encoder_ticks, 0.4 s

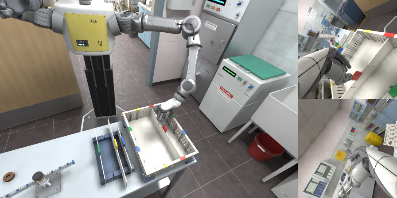R joints 107 66 -60 137 -145 92 8, 559 -69 695, 73 67 14, 68 -72 -9, 104, tips 9 -10 133, 25 112 135, 7 113 135, -11 113 131. L joints 77 80 -119 89 -8 32 46, 602 400 156, 31 3 -95, -5 100 1, 16, tips 16 -35 134, 25 -68 135, 6 -66 136, -11 -67 131. Torso joints 833. Camera 1061 145 787, -70 21 -68, 20 97 10
3269,2794,1362,3601,398,3093,2136,104,9,-10,133,25,112,135,7,113,135,-11,113,131,2920,2962,693,3064,1955,2411,2569,16,16,-35,134,25,-68,135,6,-66,136,-11,-67,131,833

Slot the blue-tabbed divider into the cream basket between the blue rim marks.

3269,2795,1362,3601,399,3092,2135,104,9,-10,133,25,112,135,7,113,135,-11,113,131,2998,2852,643,2900,1887,2717,2454,16,16,-35,134,25,-67,135,6,-66,135,-11,-68,131,833
